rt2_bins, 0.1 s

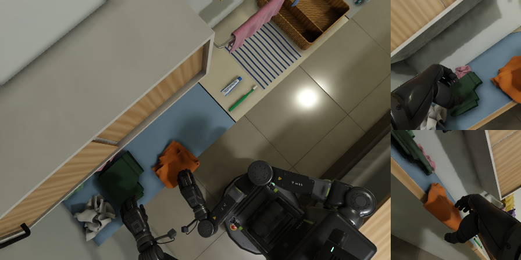R 519 145 30, 52 -43 -74, 82 -1 57, 74, tips 15 2 124, 21 91 125, 4 91 125, -13 92 122, -27 92 108. L 598 344 125, 44 -17 -88, -87 16 -47, 34, tips 14 -22 124, 21 -71 125, 4 -71 126, -13 -72 121, -28 -74 109. Base. Camera 551 66 1179, 8 -9 -99, -71 -70 0

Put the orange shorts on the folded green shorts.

0 130 128 126 128 127 127 47 128 127 128 128 129 128 128 129 128 128 129 128 128 129 127 128 128 128 128 128 128 165 128 128 128 128 128 128 128 128 128 128 128 128 128 128 128 128 128 128
